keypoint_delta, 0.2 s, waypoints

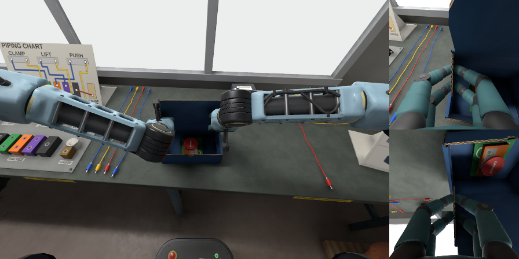R 90 417 364, 1 84 54, -100 -2 5, 0, tips 19 -6 130, 19 6 131, -19 7 131, -19 -5 130. L -114 417 364, -13 62 77, 99 5 13, 0, tips 18 5 131, 19 -7 130, -19 -7 131, -19 5 130. Base. Head 0 51. Camera 577, 0 77 63, 100 0 0

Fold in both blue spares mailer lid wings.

R505518478496483525496484523t500526483i500462468m500461467r500537469 L492524481509475516509475518t500473482i500538467m500541464r500462467 B500500500
